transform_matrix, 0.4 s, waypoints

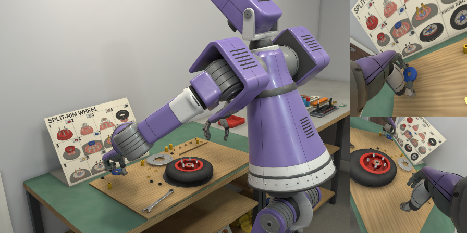R 356 -176 123, 0 0 -100, 87 49 0, 59, tips 15 10 124, 21 84 125, 4 84 125, -13 84 121. L 543 240 42, 1 0 -100, -97 -25 -1, 24, tips 16 -20 107, 17 -74 107, 6 -44 67, -10 -40 59. Base. Camera -591 967 709, 69 -65 -31, -70 -71 -5
right matrix: -0.493 0.870 0.000 0.356 0.870 0.493 -0.004 -0.176 -0.003 -0.002 -1.000 0.123; gripper: 0.059; thumb: 0.015 0.010 0.124; index: 0.021 0.084 0.125; middle: 0.004 0.084 0.125; ring: -0.013 0.084 0.121
left matrix: 0.246 -0.969 0.007 0.543 -0.969 -0.246 0.005 0.240 -0.003 -0.008 -1.000 0.042; gripper: 0.024; thumb: 0.016 -0.020 0.107; index: 0.017 -0.074 0.107; middle: 0.006 -0.044 0.067; ring: -0.010 -0.040 0.059
base: 0.000 0.000 0.000

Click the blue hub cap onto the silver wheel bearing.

right matrix: -0.494 0.870 -0.001 0.355 0.870 0.494 -0.004 -0.176 -0.003 -0.003 -1.000 0.123; gripper: 0.058; index: 0.022 0.084 0.125; ring: -0.012 0.083 0.121
left matrix: -0.037 -0.999 -0.002 0.481 -0.999 0.037 0.005 0.162 -0.005 0.002 -1.000 0.059; gripper: 0.009; thumb: 0.016 -0.027 0.105; index: 0.017 -0.067 0.106; middle: 0.006 -0.044 0.063; ring: -0.010 -0.041 0.056
